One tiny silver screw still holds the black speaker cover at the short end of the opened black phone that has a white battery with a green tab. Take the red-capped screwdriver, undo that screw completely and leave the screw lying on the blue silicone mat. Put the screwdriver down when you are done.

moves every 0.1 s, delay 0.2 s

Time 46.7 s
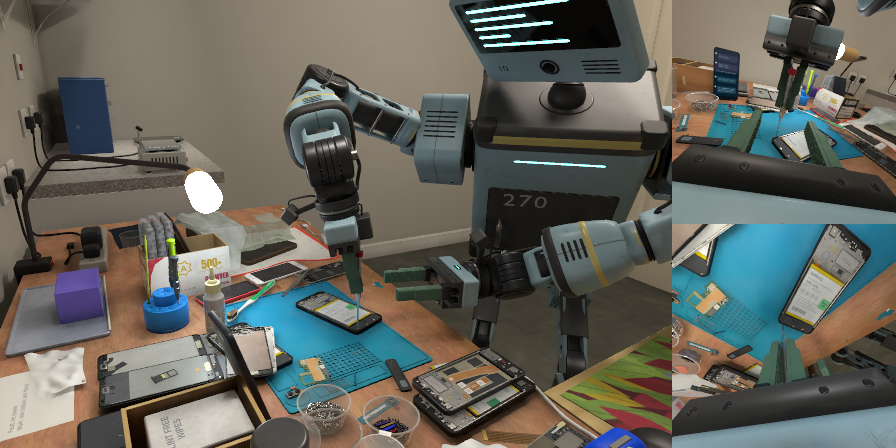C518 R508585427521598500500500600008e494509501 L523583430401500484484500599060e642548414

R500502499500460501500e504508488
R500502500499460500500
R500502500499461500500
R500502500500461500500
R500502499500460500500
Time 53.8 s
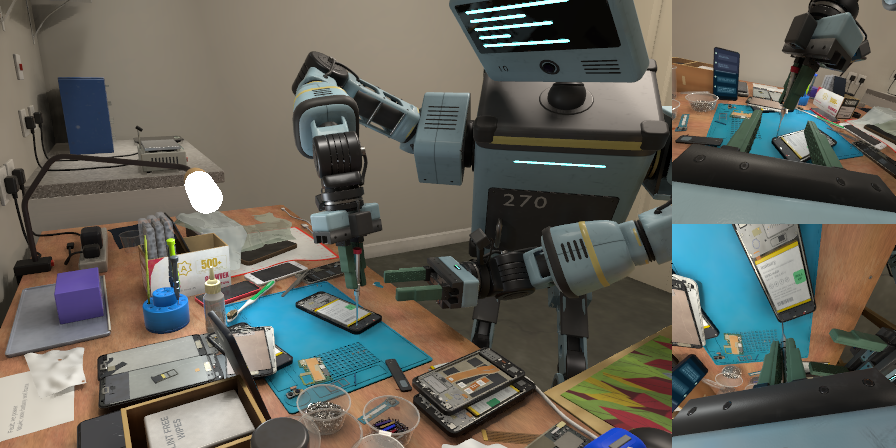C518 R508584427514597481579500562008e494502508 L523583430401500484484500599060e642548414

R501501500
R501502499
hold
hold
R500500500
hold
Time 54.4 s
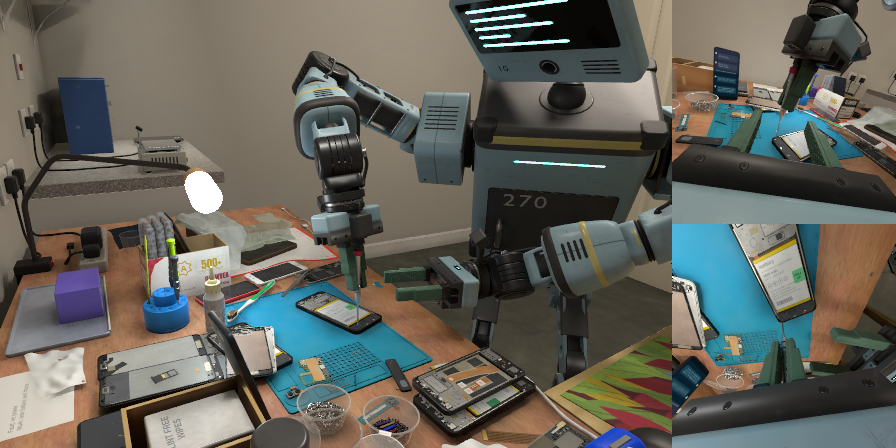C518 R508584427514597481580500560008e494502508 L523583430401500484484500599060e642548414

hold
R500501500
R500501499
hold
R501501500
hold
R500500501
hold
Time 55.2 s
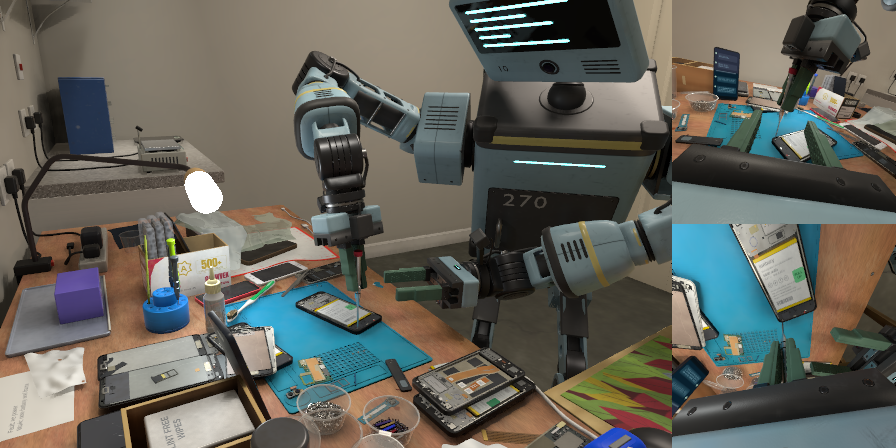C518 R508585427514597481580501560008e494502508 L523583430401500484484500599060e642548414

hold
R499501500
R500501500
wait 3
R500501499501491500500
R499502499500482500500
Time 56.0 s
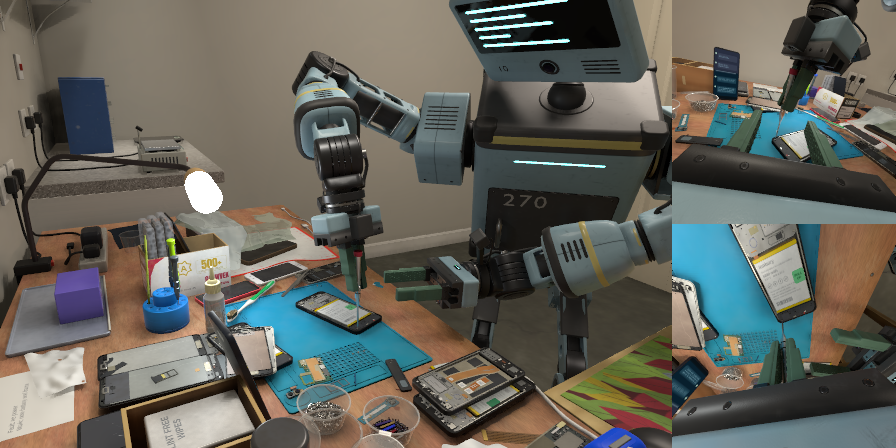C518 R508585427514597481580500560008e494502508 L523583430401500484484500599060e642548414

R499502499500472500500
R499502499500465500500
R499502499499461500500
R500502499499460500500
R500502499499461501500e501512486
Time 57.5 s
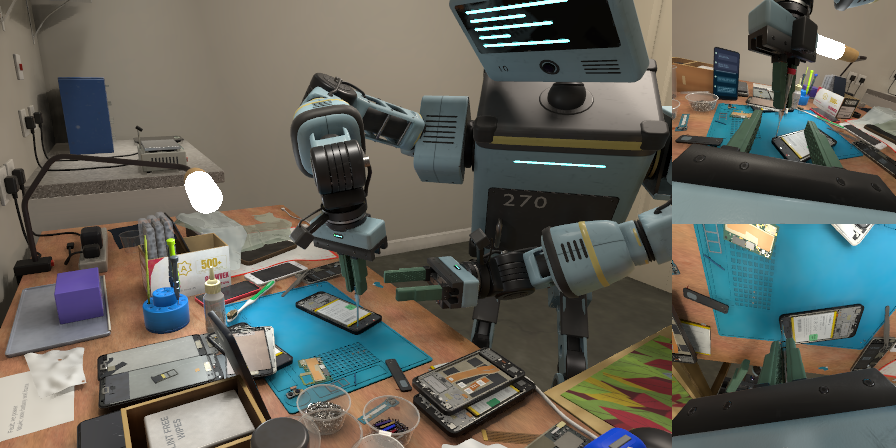C518 R508585426514597520417500556008e498513489 L523583430401500484484500599060e642548414

R501503499499460500500
R501503499499461500500
R501503499499460500500e499501501
R500503499499460499500
R500503500499461499500
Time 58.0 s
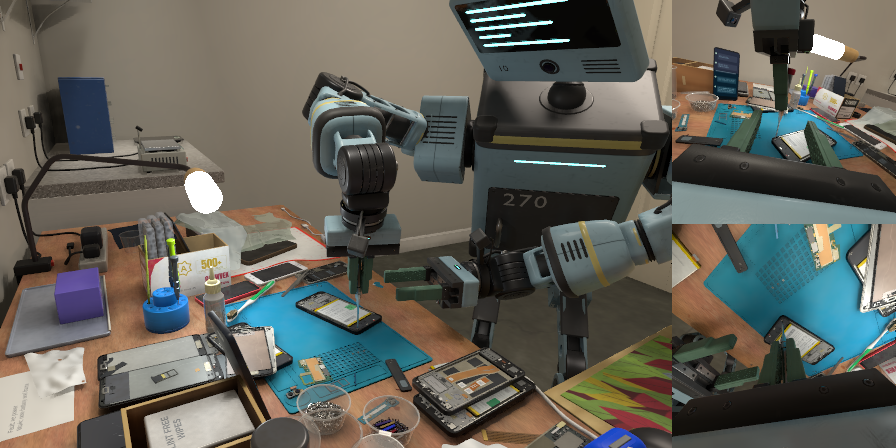C518 R509585426496597524401500485008e500512486 L523583430401500484484500599060e642548414

R501503500499460499500
R501503500499460499500
R500503500499460499500e492504510
R500503500499461499500
R500503500499461499500
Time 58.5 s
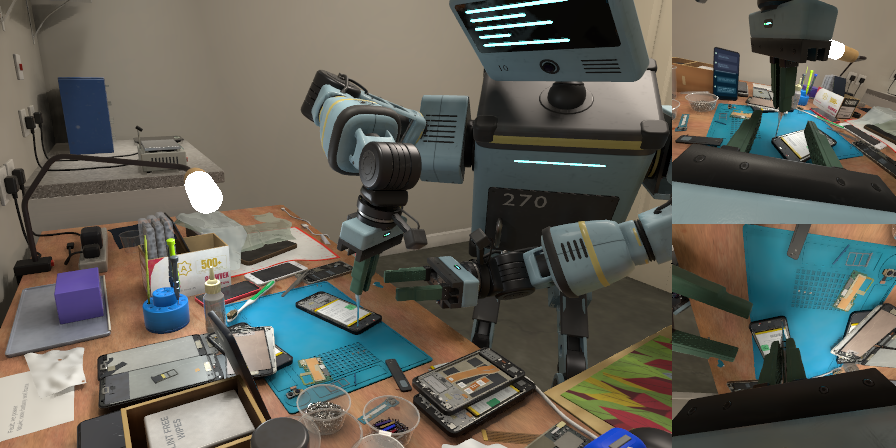C518 R509585426482597516433500426008e499511489 L523583430401500484484500599060e642548414

R500503500499460499500
R500503500500460499500
R500503500500460500500e490505516
R500503500499461500500
R500503501499460499500
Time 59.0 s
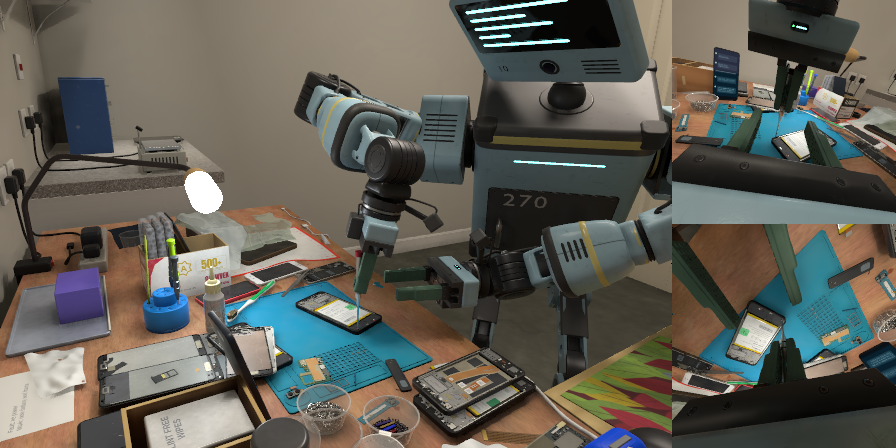C518 R509585426476597500501500400008e495512496 L523583430401500484484500599060e642548414

R499503500500460499500e490508518
R499502500500460500500
R499502500500460500500
R499502501500460500500
R499502501500460500500e493511513
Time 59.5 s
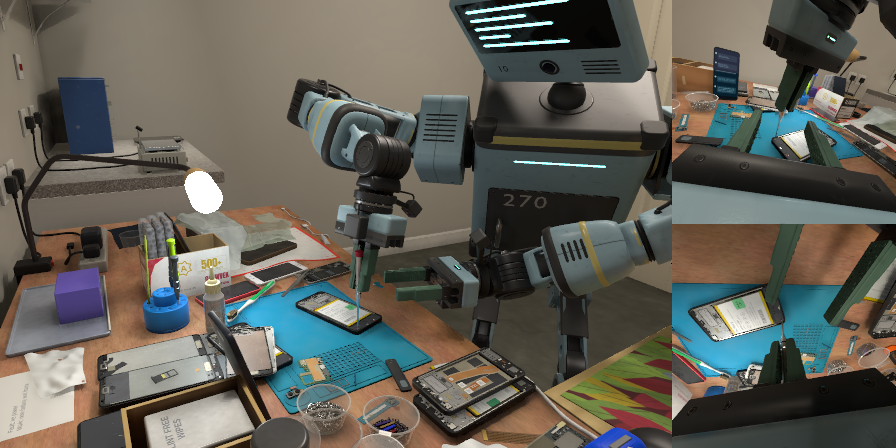C518 R509585427484597483574500433008e490515505 L523583430401500484484500599060e642548414

R499502501500462500500
R499502500500469500500
R499502500500478500500
R499502500500488501500
hold
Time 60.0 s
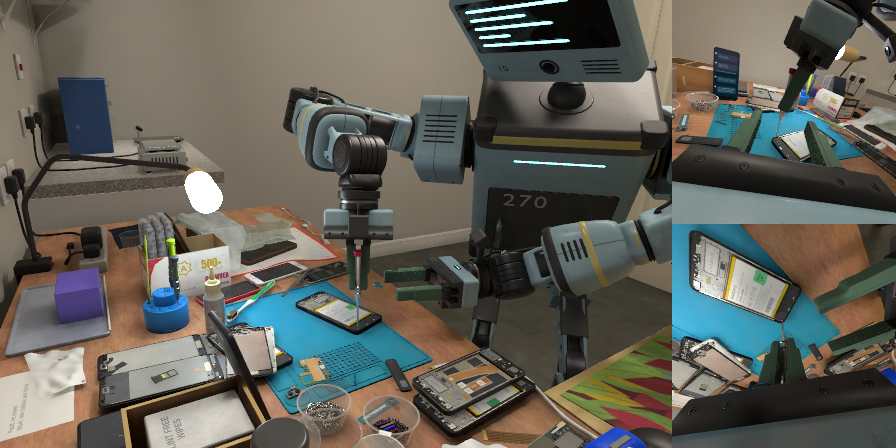C518 R509585427500597476600500496008e487519512 L523583430401500484484500599060e642548414

R500502500500499500500
hold
hold
hold
R500500500
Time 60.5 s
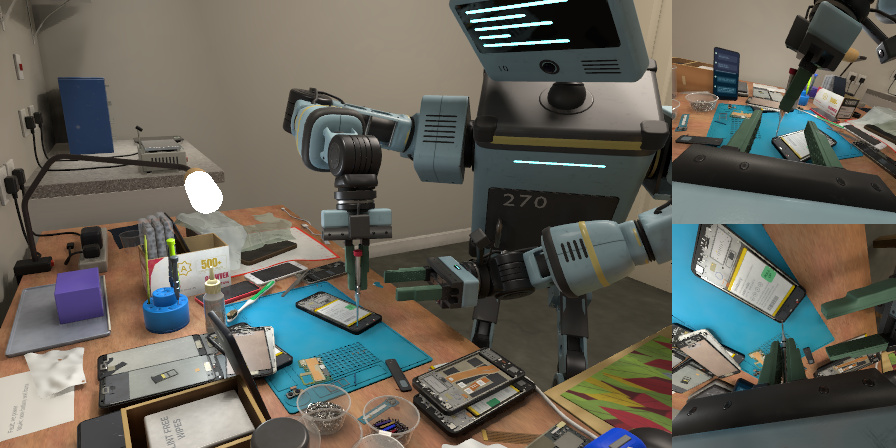C518 R509585427502597476600500507008e487519512 L523583430401500484484500599060e642548414

R500497501500502500500
R500496501499511500500
R500496500500523500500
R501498499500535500500e504494491
R502500499500542500500
R501501500501547500500
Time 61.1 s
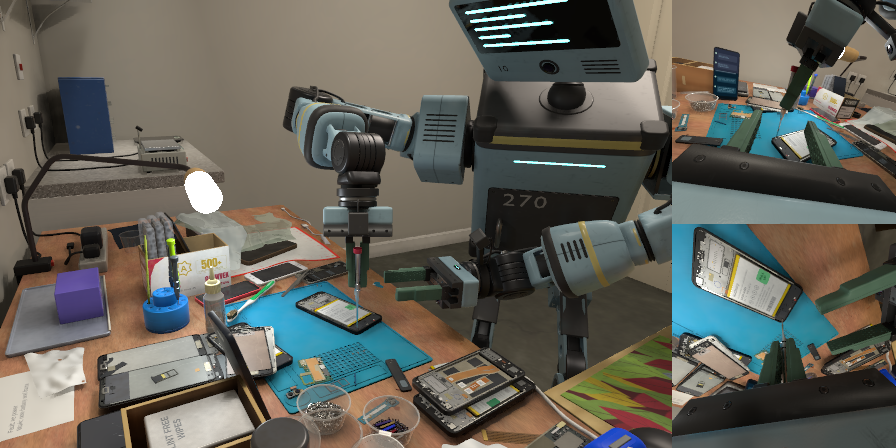C518 R509584427498597476599500489008e487518512 L523583430401500484484500599060e642548414

R501499499501550500500e510491478
R501500498500552500500
R501501499500553500500
R501500499500553500500e512496477
R501500499500553500500
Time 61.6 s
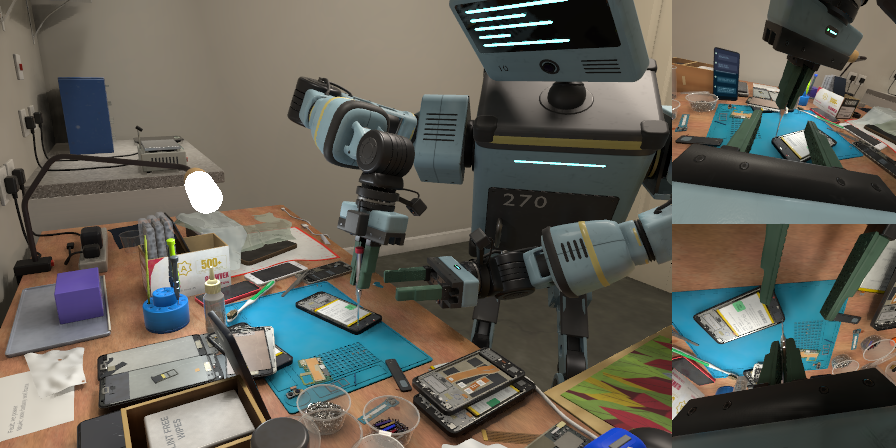C518 R509584427480597487554500416008e491513502 L523583430401500484484500599060e642548414

R500501499500553500500
R499500498500553500500
R499500499501553499500e509502484
R499500499501554500500
R499501499500553500500
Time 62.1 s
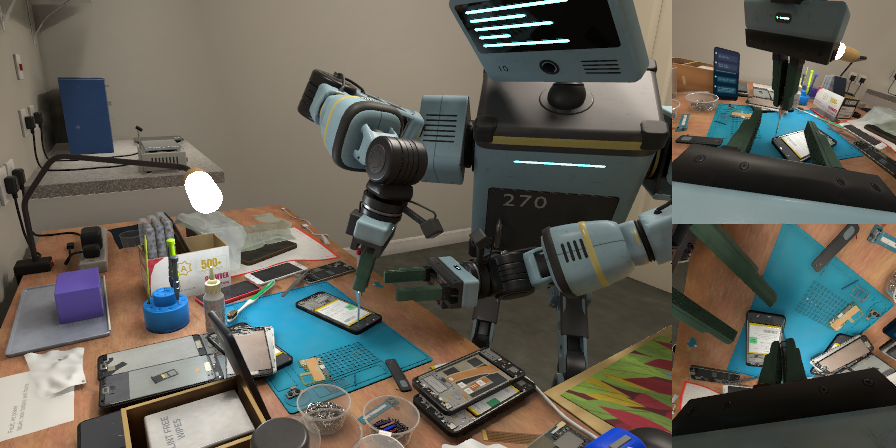C518 R509583426478597510457500410008e498511490 L523583430401500484484500599060e642548414

R500500499500553500500e502504495
R499500500500553500500
R498500500500554500500
R498499500500553500500e495502506
R499499501501553500500
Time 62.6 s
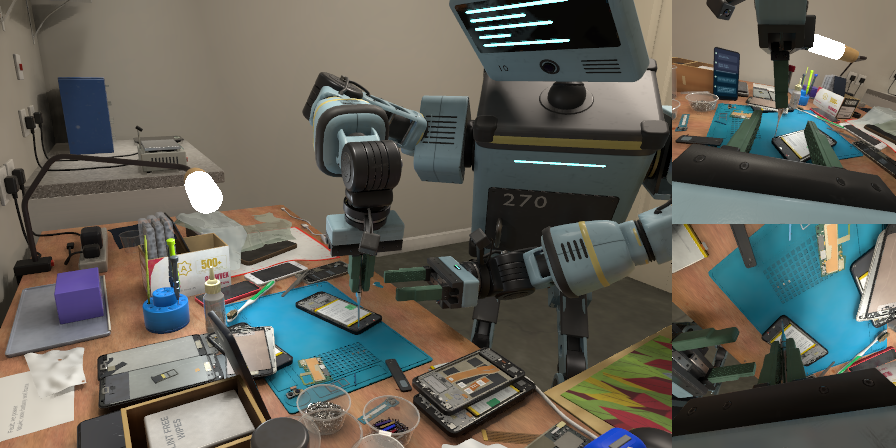C518 R509584426498597524401500490008e500512486 L523583430401500484484500599060e642548414

R499500501501553500500
R499499501500553500500e490498516
R499499502500553500500
R499500502501554500500
R499500501501553500500e491495522
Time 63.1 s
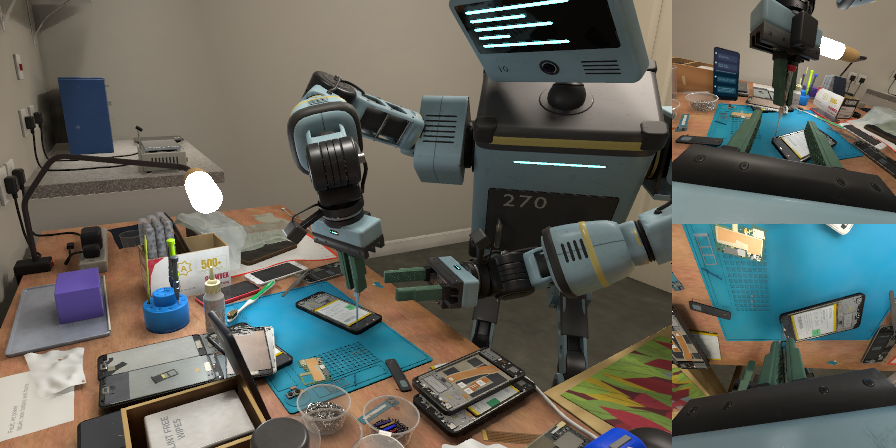C518 R508583426519597515439500579008e497512492 L523583429401500484484500599060e642548414

R500500501500554500500
R500500502500553500500
R501500501501552500500
R501501501501545500500e501487512
R500501501500535500500
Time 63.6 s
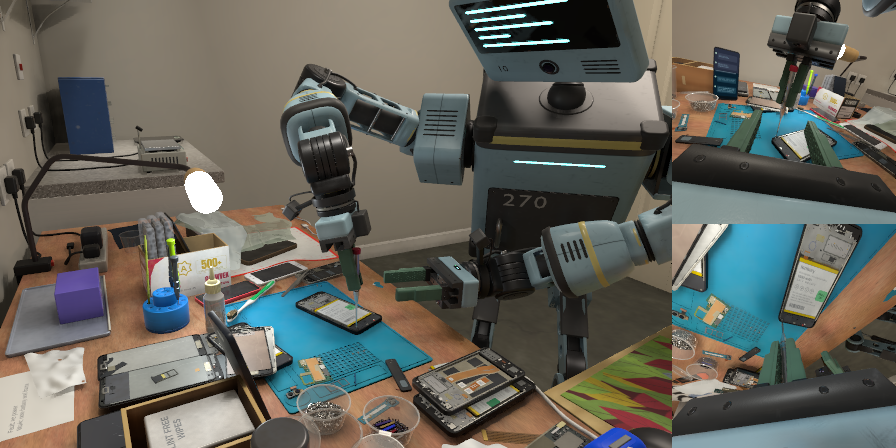C518 R508584427522597491535501594008e493507505 L523583430401500484484500599060e642548414

R500500500500523500500
R500500500500510500500
hold
hold
hold
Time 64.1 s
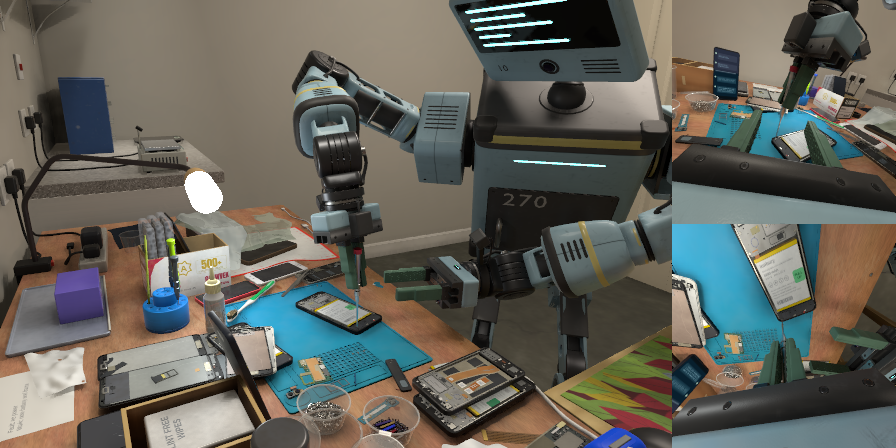C518 R508584427514597480580500560008e494502508 L523583430401500484484500599060e642548414

R500497500
R500496499 L500501499500500499494
R501496498500496500500 L501504497501500494500
R503498498500491500500 L502507494502500489488
R506498496500483500500 L503508492502500486500
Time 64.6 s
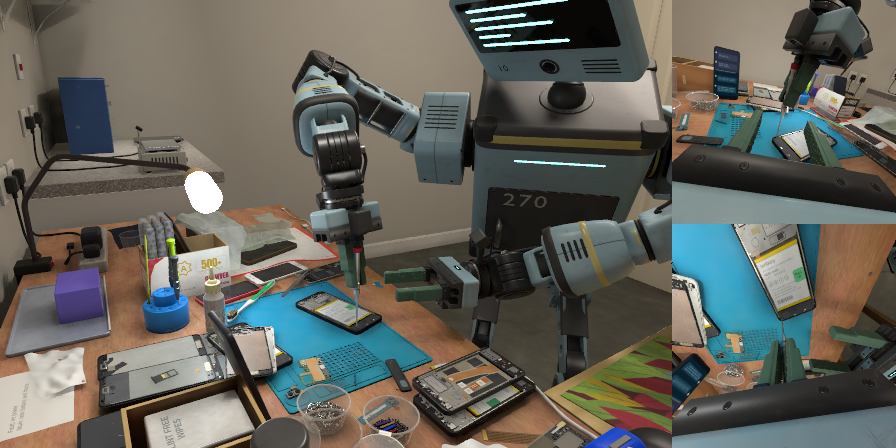C518 R508583427515597480579500561008e494502509 L523584429401502484484500599054e642548414

R509498494500475500500 L503509492503500485494
R510498492500469500500 L503510493503500486500
R512499491500465500500e503512481 L503510493503500486493
R513501491500463500500 L503509493503500485500
R513503492500466500500 L503508493502500486500
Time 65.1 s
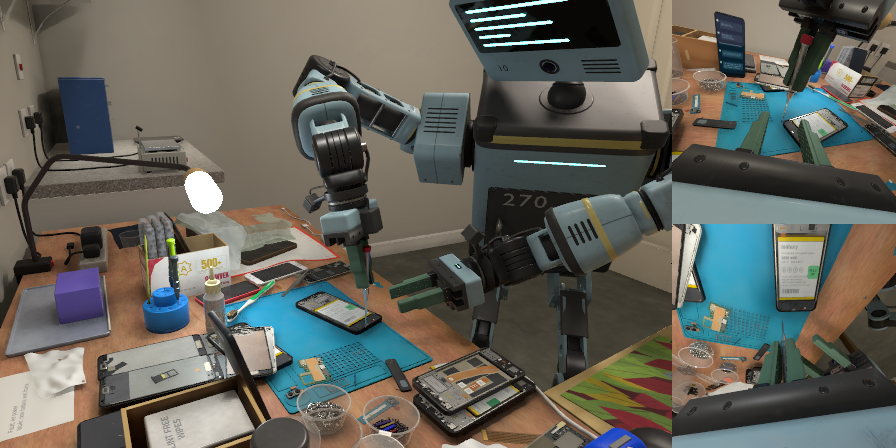C518 R512582423521597489546500589008e494504503 L525589425405527485485500599035e641535414

R508502495500479500500 L502504496501500492500e496489504
L501502498e506509495
Le509517492
Le510519492
L500500501e509520493
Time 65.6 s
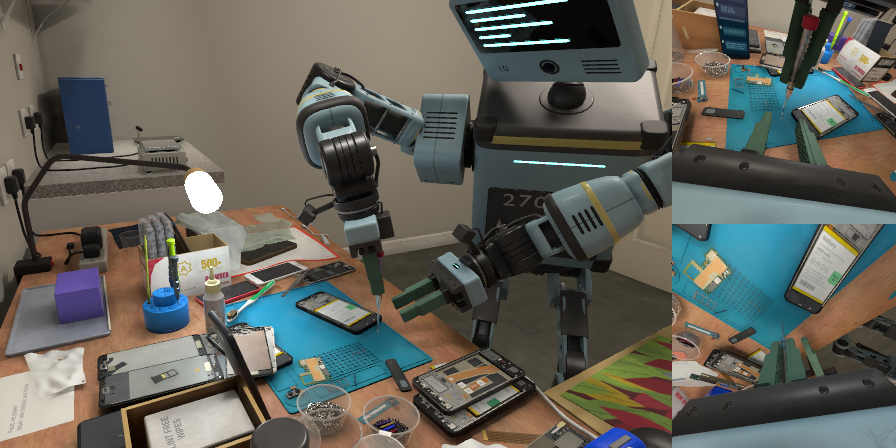C518 R516582421524597499507500600008e497508495 L526592423410542486484500599034e639527416

Le509520494
Le508522495
Le510524495
R502501498500494500500 L501503499501500497493e504512498
R506502495499484499500 L503506496502500491500e493485503
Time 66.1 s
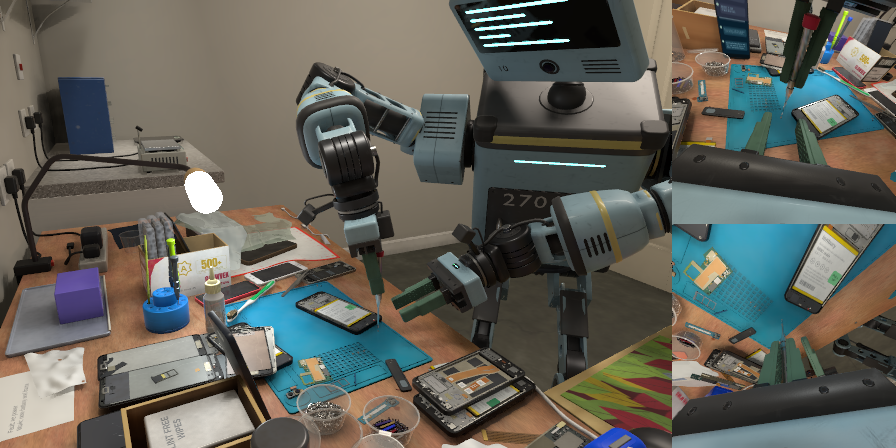C518 R516582421524597498508500600008e497508495 L526592423410542486484500599034e644537412

R508503495500479499500 L502507494502500488496
R505503497500483500500 L500509494502500490500
R503503497500490500500 L496509495501500493500
R501504499 L493509497
R501504500 L491508498500500499497
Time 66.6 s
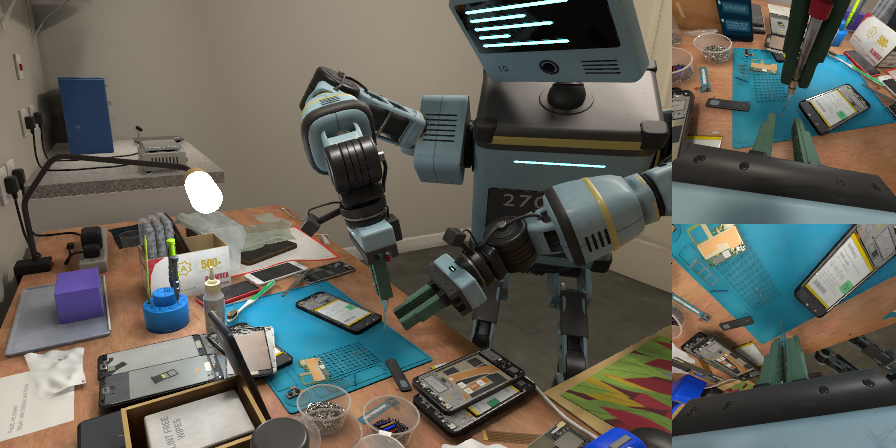C518 R519584419524597505481500598008e499510490 L526596421418556487484500599023e640531415

R500504500 L491509498
R500503500 L493507499
hold
L499501500
hold
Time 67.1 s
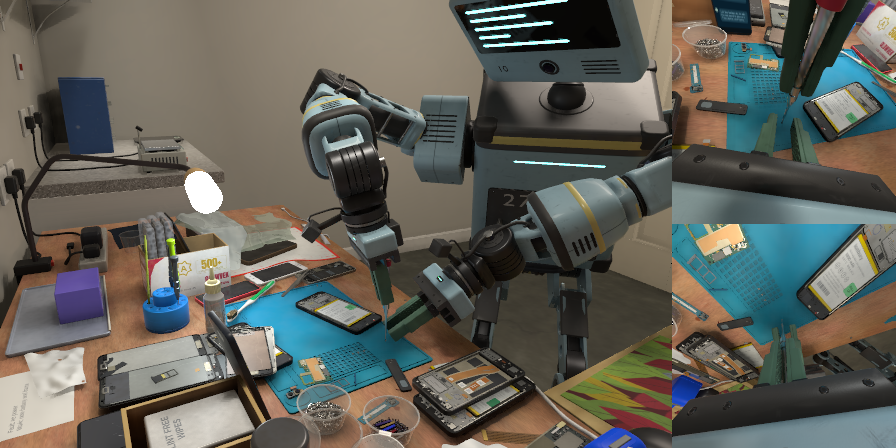C518 R519586418524597505479500598008e499511489 L522600420419557487484500599020e635532418

hold
Le503504498
Le507512495
Le508518494
Le509522494
Le509523495
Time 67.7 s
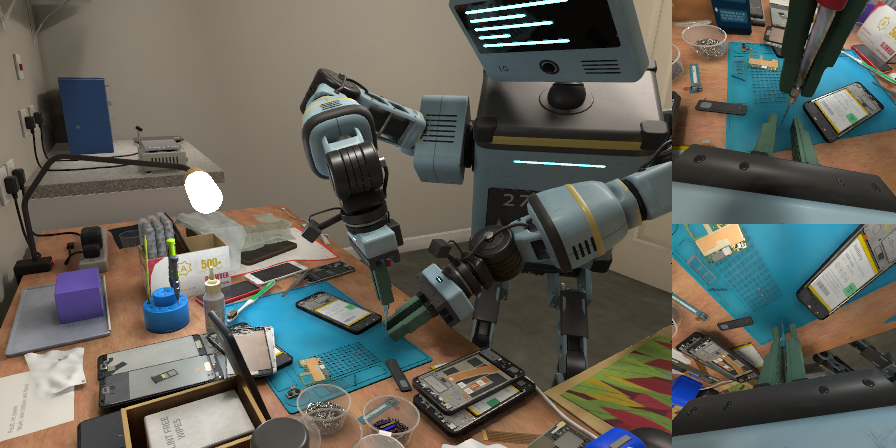C518 R519585418524597505479500598008e499511489 L522600420419557487484500599020e635534418

L500501500e509524496
Le507525498
L499501500e505524500
L496502498e498516503
L493504498e495506504
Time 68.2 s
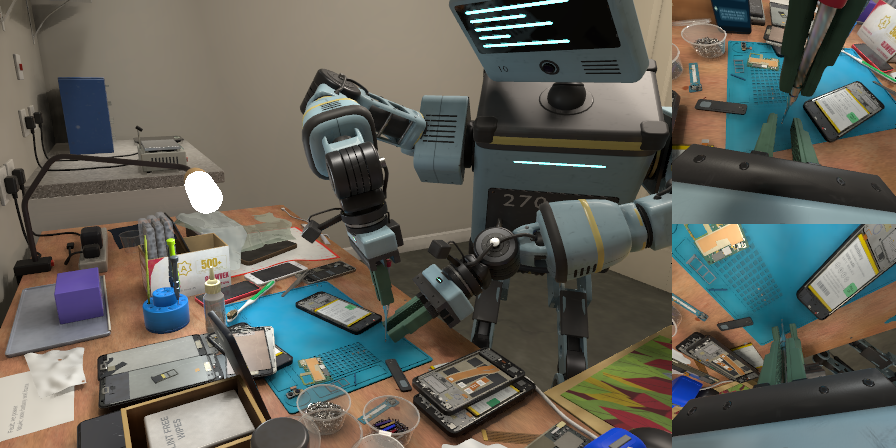C518 R519586418524597505479500598008e499511489 L522600420419557487484500599020e640547415

L492503498
L494502499
hold
L499500500
hold
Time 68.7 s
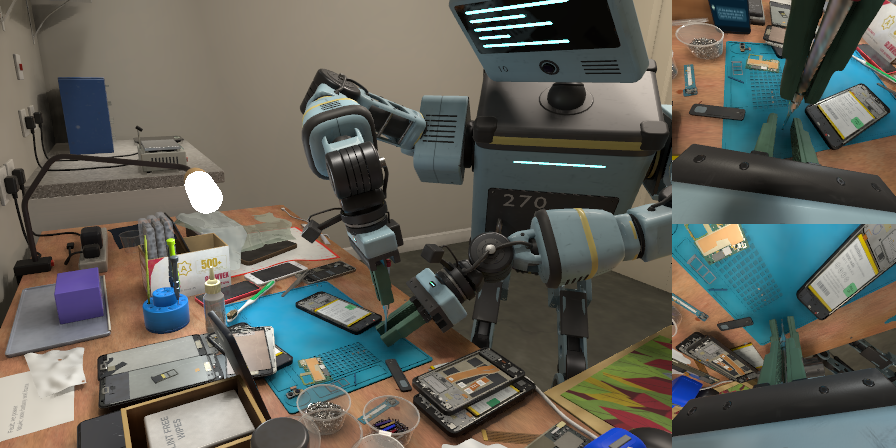C518 R519586418524597505479500598008e499511489 L519601419419557487484500599020e638551417

hold
L500501500
L500502500
L500504500
L500504500
L500500500
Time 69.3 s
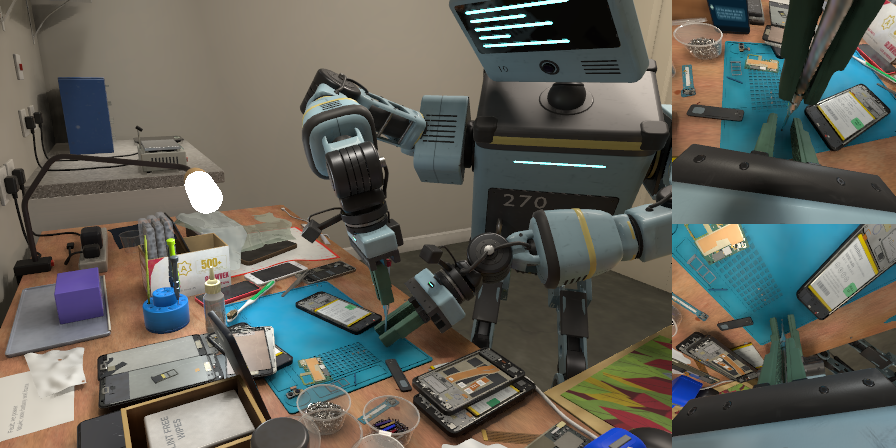C518 R519585418524597505479500598008e499511489 L518602419419557487484500599020e638551417

hold
hold
hold
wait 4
L500499500500500500497
hold
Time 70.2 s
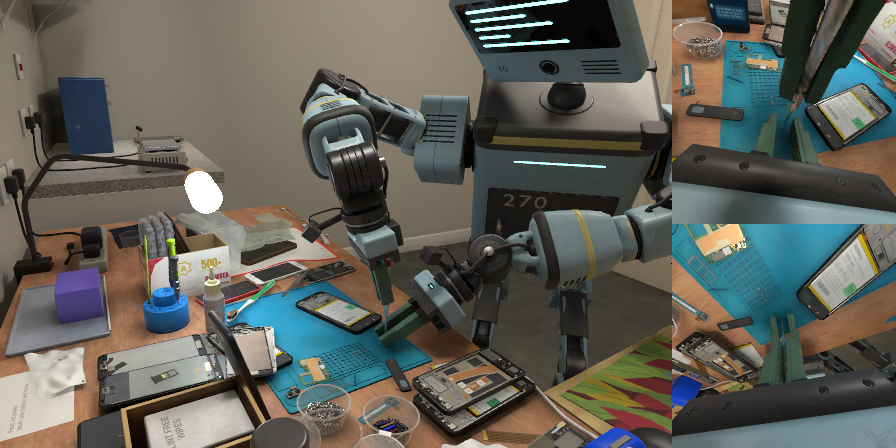C518 R519585418524597505479500598008e499511489 L518602419419557487484500599020e638551418

hold
L500500499500500500497
hold
L500500500500500500497
hold
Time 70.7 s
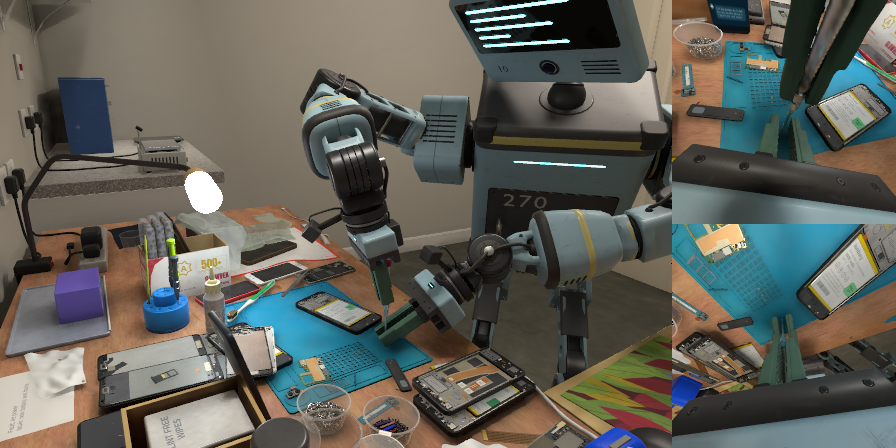C518 R519585418524597505479500598008e499511489 L518602419419557487484500599014e638551417

L500500500500500500497
hold
L500500500500500500497
hold
hold
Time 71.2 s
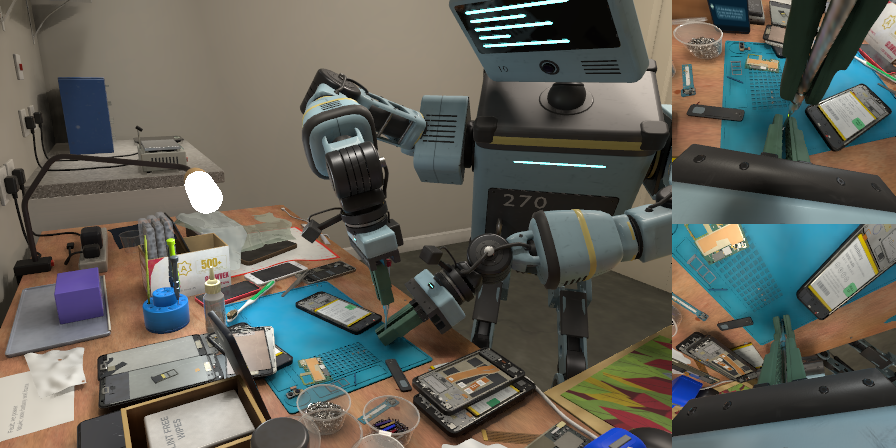C518 R519585418524597505479500598008e499511489 L518602419419557487484500599003e638551417

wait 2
R500498500
R500496500
R500493500
R500490500 L501501500
R500485499
R500481499 L501505499500500499509
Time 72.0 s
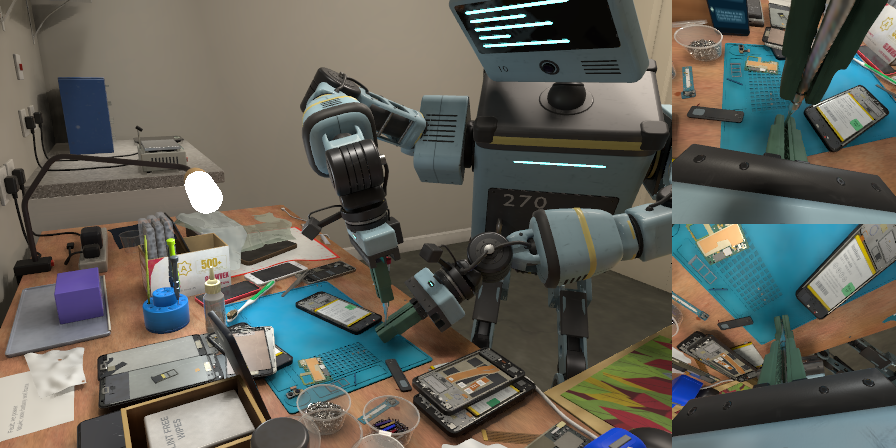C518 R519584419524597505479500598008e499510489 L518601419419557487484500599003e638551417

R500480499
R500483500
R499494501
R500500500
R500501500
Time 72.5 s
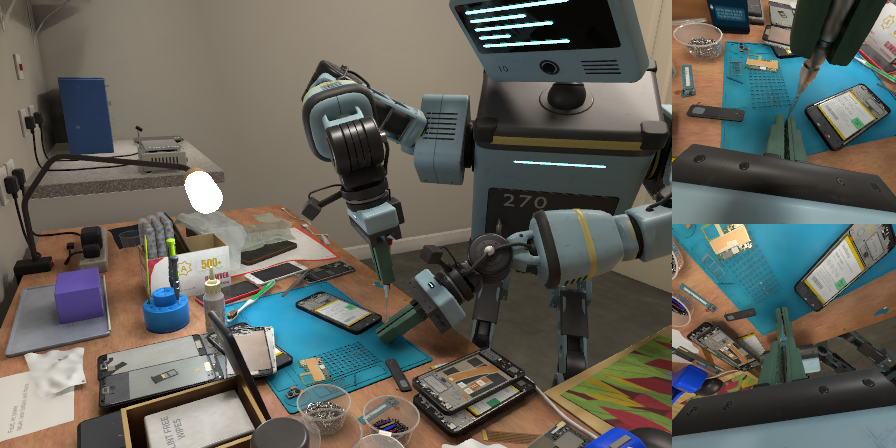C518 R519576418524597505479500598008e500507490 L518602419419557487485500599003e638551417

hold
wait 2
R499501501 L500500500500499500510
R498501502500499500500 L500500500500499500513
R496501503500496500500
R494501503500491500500
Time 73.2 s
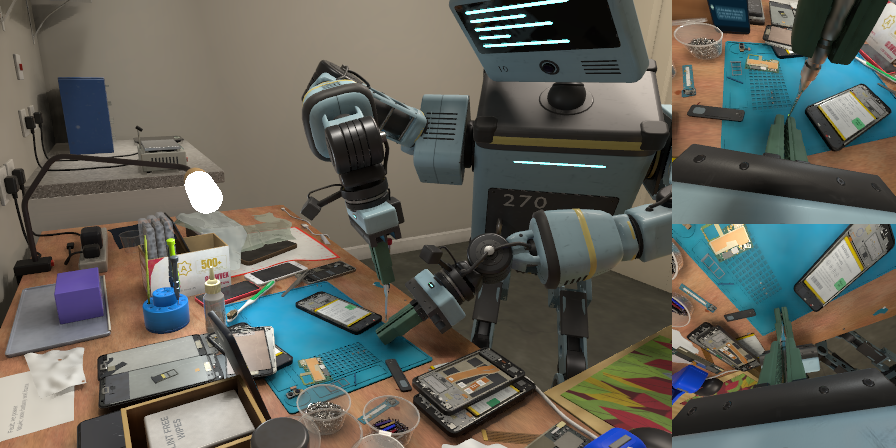C518 R519577418524597505479500598008e500507490 L518602419419557487484500599010e638551417

R493502504500481500500 L500499500
R492502505500472500500 L500497500
R492501505500465500500e502507493 L502492501
R492502505500461499500e502509492 L504488502500500502506
R492503505500460499500e503506492 L502487504499501507500
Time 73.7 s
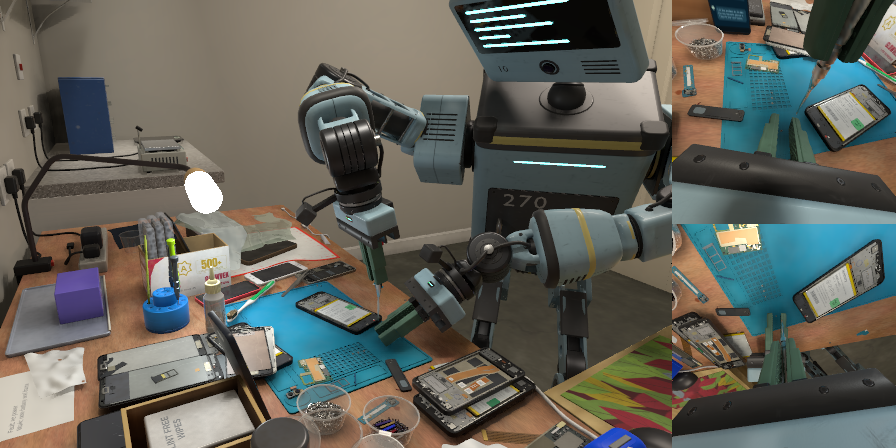C518 R515578421522597512453500588008e500509489 L518601419419557487484500599016e638551417

R492503505500459500500e503504494 L499488507498501511505
R493501505500459500500 L497487508497500514500
R493502506500459500500 L496487509497500516504
R493502505500463500500 L496487509497500517500
R494502504500469500500 L496486510497500517504
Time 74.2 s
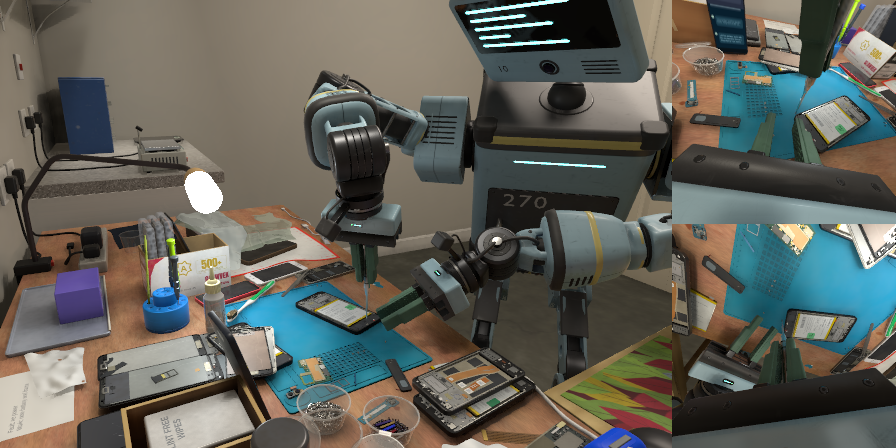C518 R511579424508597525405500531008e501512485 L519594422411544486484500599025e643558416

R496501503500478500500 L496486509497500517500
R497500502500487500500 L497487509497500517503
R498500501500494500500 L497488509496500516500
R500500500 L497489508497500514500
L498493505498500509500
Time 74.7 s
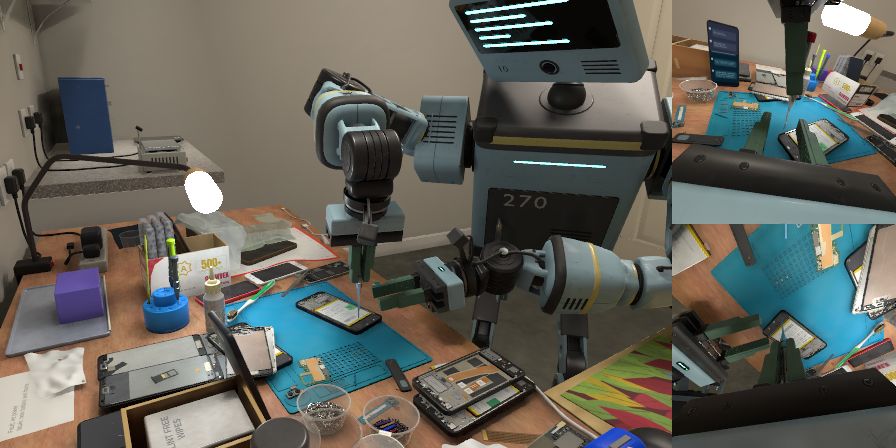C518 R509579426495596526402500481008e501511486 L517586426402514485484499599036e648580423

hold
hold
hold
hold
Le500496496
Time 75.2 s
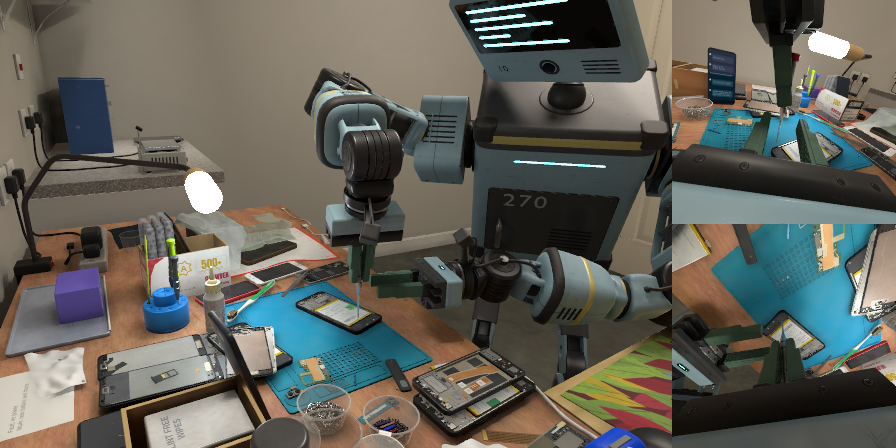C518 R509579426495596526402500479008e501511486 L516582428401500484484501599036e648589431

L500504503e500489490
Le500482485
Le499480485
Le498479486
Le497477487
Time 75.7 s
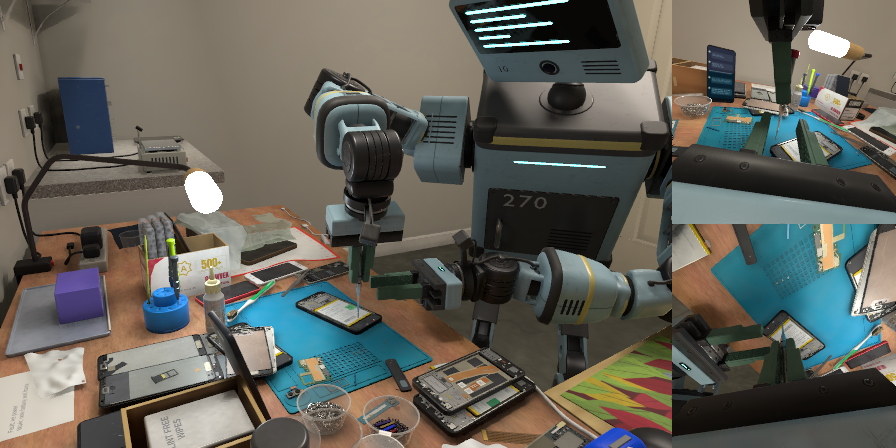C518 R509579426495596526402500479008e501511486 L516583428401500484484500599036e648585427

L500500499e496475487
Le495473488
Re498504501 Le493471489
L500499500e491469491
Le490468493
